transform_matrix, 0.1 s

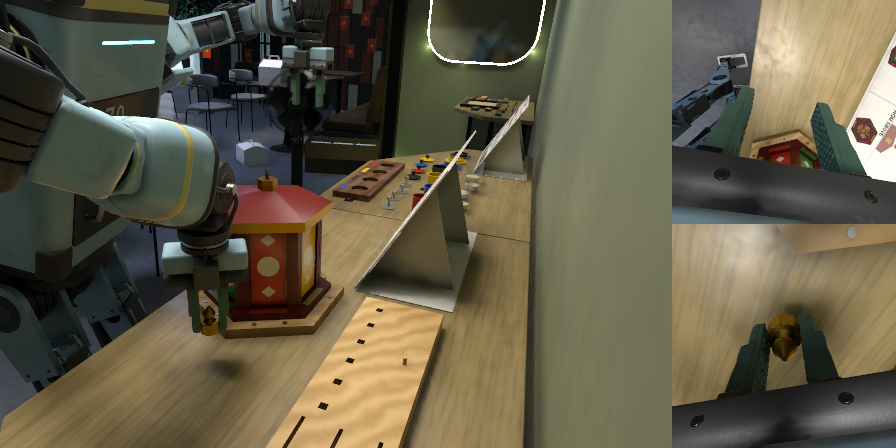R 308 -219 69, -1 1 -100, 94 34 -1, 26. L 360 359 318, 0 1 -100, 96 -28 0, 50. Base. Camera 533 -796 468, -7 93 -37, 99 9 4
right matrix: -0.344 0.939 -0.010 0.308 0.939 0.344 0.009 -0.219 0.012 -0.006 -1.000 0.069; gripper: 0.026
left matrix: 0.280 0.960 0.002 0.360 0.960 -0.280 0.006 0.359 0.006 0.001 -1.000 0.318; gripper: 0.050
base: 0.000 0.000 0.000

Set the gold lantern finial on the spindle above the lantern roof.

right matrix: -0.707 0.707 -0.027 0.308 0.707 0.707 0.015 -0.220 0.030 -0.008 -1.000 0.127; gripper: 0.001
